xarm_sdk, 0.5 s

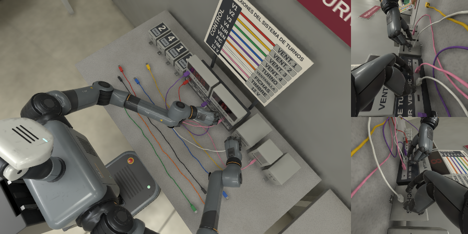R 657 -257 884, 70 -3 -71, 27 93 24, 15, tips 14 23 123, 25 66 124, 6 44 67, -13 42 59. L 657 -82 886, 71 2 -70, -26 93 -24, 16, tips 15 -22 123, 25 -65 124, 6 -44 67, -13 -41 60. Base. Camera 288 -247 1982, 18 24 -95, 80 -60 0
right.set_servo_cartesian([657.4, -256.9, 884.2, 161.6, 41.6, 151.3])
right.set_gripper_position(134)
right.move_thumb(13.7, 23.3, 123.4)
right.move_index(25.2, 65.8, 124.2)
right.move_middle(5.6, 44.0, 67.2)
right.move_ring(-13.4, 41.7, 59.5)
left.set_servo_cartesian([657.5, -82.0, 885.8, -160.9, 42.2, -151.2])
left.set_gripper_position(142)
left.move_thumb(14.6, -22.1, 123.4)
left.move_index(25.2, -65.4, 124.1)
left.move_middle(5.6, -44.0, 66.6)
left.move_ring(-13.3, -41.0, 59.9)
base.move(0.0, 0.0, 0.0)

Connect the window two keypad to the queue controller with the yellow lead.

right.set_servo_cartesian([600.4, -273.2, 900.9, 161.6, 41.2, 137.9])
right.set_gripper_position(162)
right.move_thumb(16.2, 21.5, 123.4)
right.move_index(25.6, 69.7, 124.6)
right.move_middle(5.6, 43.8, 74.1)
right.move_ring(-13.3, 40.5, 66.1)
left.set_servo_cartesian([565.3, -24.4, 927.9, -160.7, 41.8, -140.7])
left.set_gripper_position(172)
left.move_thumb(15.9, -21.4, 123.4)
left.move_index(25.5, -70.5, 124.6)
left.move_middle(5.6, -43.7, 74.0)
left.move_ring(-13.2, -40.6, 66.2)
base.move(-0.3, 0.0, 0.0)
